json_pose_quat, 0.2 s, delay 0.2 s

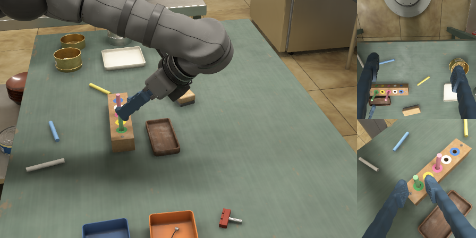R 574 -280 952, -46 54 -71, 77 64 0, 30. L 340 12 1146, 0 0 -100, 41 91 0, 124. Camera 345 -1088 1478, 32 76 -56, 92 -40 -1
{"right": {"position": [0.574, -0.280, 0.952], "rotation": [0.347, -0.391, -0.837, -0.161], "gripper": 0.030}, "left": {"position": [0.340, 0.012, 1.146], "rotation": [0.000, -0.211, -0.977, 0.001], "gripper": 0.124}}

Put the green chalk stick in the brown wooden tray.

{"right": {"position": [0.565, -0.270, 0.933], "rotation": [0.346, -0.391, -0.837, -0.161]}}
